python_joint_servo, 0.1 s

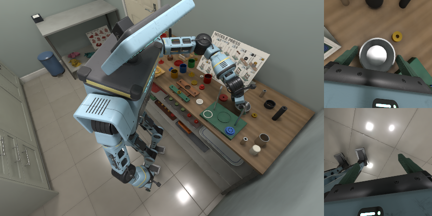R joints 19 23 -73 41 24 -20 52, 118 -301 393, 0 0 -100, -2 -100 0, 110. L joints 103 30 -108 77 -118 54 65, 656 205 896, 49 3 -87, 6 -100 0, 110. Torso joints 475. Base. Camera 365 -496 1716, -21 56 -80, 96 26 -8
right.servo_j([0.330, 0.407, -1.266, 0.713, 0.423, -0.358, 0.905])
right.gripper.move(0.110)
left.servo_j([1.802, 0.517, -1.890, 1.348, -2.054, 0.938, 1.139])
left.gripper.move(0.110)
torso.move(0.475)
base.move(0.000, 0.000, 0.000)

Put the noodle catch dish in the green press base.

left.gripper.move(0.107)
